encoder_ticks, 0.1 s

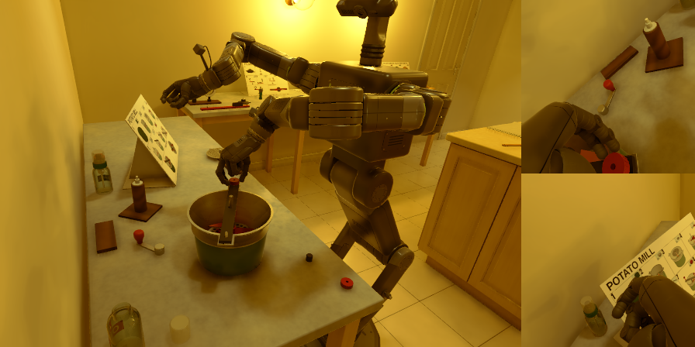R joints 119 57 -117 123 -137 86 -17, 526 -296 333, 74 20 -64, 25 -97 0, 27, tips 16 17 106, 16 76 107, 6 44 74, -10 40 66, -22 39 60. L joints 97 13 -104 115 -126 82 -76, 398 -42 172, -1 -1 -100, -100 9 1, 29, tips 15 -24 124, 24 -68 126, 6 -69 125, -10 -43 56, -22 -42 51. Torso joints 378. Base. Camera 722 721 584, -43 -80 -43, -89 45 5
3408,2695,713,3448,485,3023,1851,27,16,17,106,16,76,107,6,44,74,-10,40,66,-22,39,60,3149,2192,862,3354,610,2979,1181,29,15,-24,124,24,-68,126,6,-69,125,-10,-43,56,-22,-42,51,378,0,0,2048

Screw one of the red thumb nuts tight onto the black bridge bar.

3407,2694,713,3448,485,3023,1852,28,16,17,106,17,77,107,6,44,74,-10,40,66,-21,39,60,3121,2080,892,3243,710,3201,1462,39,15,-19,124,24,-74,126,6,-73,125,-10,-41,62,-21,-39,55,379,0,0,2048
